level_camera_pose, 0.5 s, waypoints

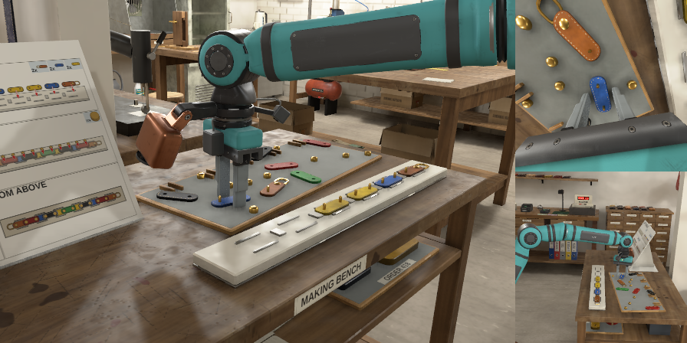R -36 310 797, 0 100 0, 57 0 -82, 40. Camera 333, 1 32 95, 100 -2 0
R491577449500600500557500418040

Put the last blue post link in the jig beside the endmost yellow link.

R491577449500600500557500418022
